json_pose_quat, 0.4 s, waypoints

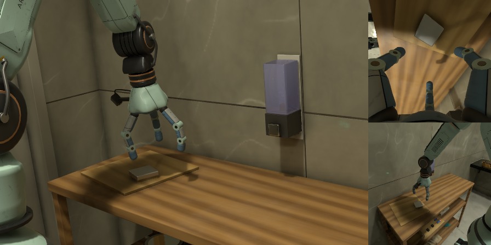R 412 98 96, 10 -3 -99, 96 -27 11, 109, tips 0 -62 146, 54 31 146, -55 31 147. Base. Camera -345 -784 448, 67 70 -25, 70 -71 -10
{"arm": {"position": [0.412, 0.098, 0.096], "rotation": [0.042, 0.797, 0.602, 0.032], "gripper": 0.109, "thumb": [0.000, -0.062, 0.146], "index": [0.054, 0.031, 0.146], "middle": [-0.055, 0.031, 0.147]}, "base": [0.000, 0.000, 0.000]}

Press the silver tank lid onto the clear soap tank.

{"arm": {"position": [0.392, 0.156, 0.058], "rotation": [0.020, 0.814, 0.580, 0.012], "gripper": 0.110, "thumb": [0.000, -0.063, 0.146], "index": [0.055, 0.032, 0.146], "middle": [-0.055, 0.032, 0.147]}}
